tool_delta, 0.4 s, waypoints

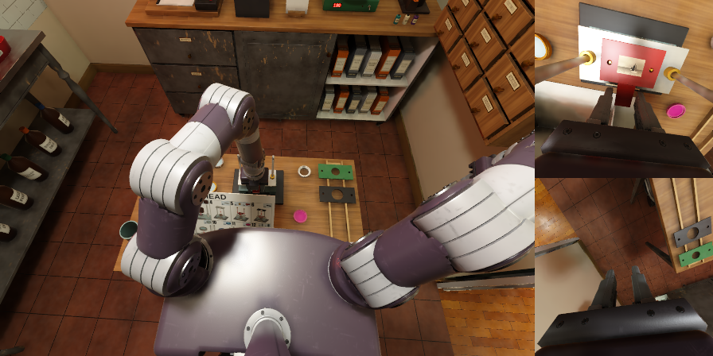R 580 625 282, -1 100 0, -95 -1 32, 29. L -44 823 376, 0 100 -1, 100 0 -4, 39. Base. Head 3 63. Camera 935, 0 89 45, 100 0 0

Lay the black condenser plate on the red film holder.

R498574554501500546561 L484455427500500477500 B500500500 E500500
